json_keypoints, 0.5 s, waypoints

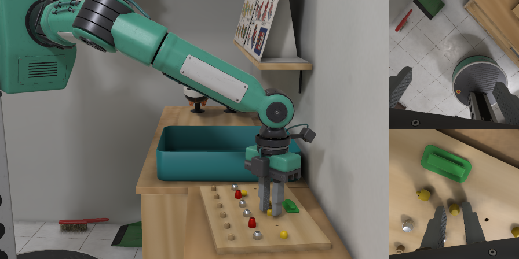R 290 -856 32, 0 -1 -100, 10 -100 1, 23. L 552 371 437, 0 0 -100, 0 -100 0, 110. Base. Camera -349 -1546 431, 53 81 -24, 84 -55 0
{"right": {"points": [290.5, -855.2, 151.8, 288.4, -835.0, 31.6, 292.5, -877.3, 32.0]}, "left": {"points": [552.1, 370.6, 557.3, 551.9, 305.6, 437.3, 551.9, 435.6, 437.4]}, "base": [0.0, 0.0, 0.000]}

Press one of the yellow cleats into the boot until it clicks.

{"right": {"points": [290.8, -856.0, 149.1, 289.7, -845.9, 29.1, 291.4, -865.8, 29.1]}, "left": {"points": [552.0, 370.8, 557.3, 551.9, 305.7, 437.4, 551.9, 435.7, 437.2]}, "base": [0.0, 0.2, 0.001]}
